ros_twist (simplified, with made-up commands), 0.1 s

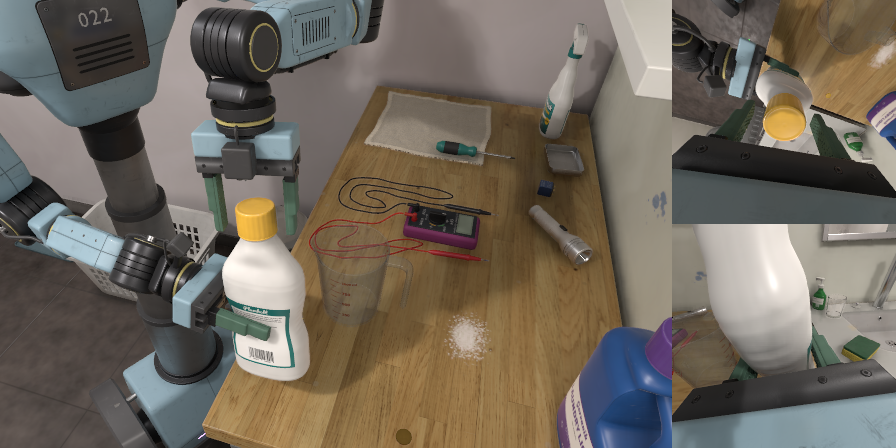R 514 -16 154, 88 47 -12, 48 -86 19, 59. L 485 -3 302, 16 -13 -98, 76 65 4, 78. Camera 883 -238 705, -54 51 -67, 68 73 0

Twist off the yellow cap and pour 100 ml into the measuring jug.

right_twist: {linear: {x: 0.000, y: 0.000, z: 0.000}, angular: {x: 0.00, y: 0.00, z: 0.00}}
right_gripper: {position: 0.054}
left_twist: {linear: {x: 0.004, y: 0.007, z: 0.001}, angular: {x: 0.05, y: -0.06, z: -0.09}}
left_gripper: {position: 0.072}
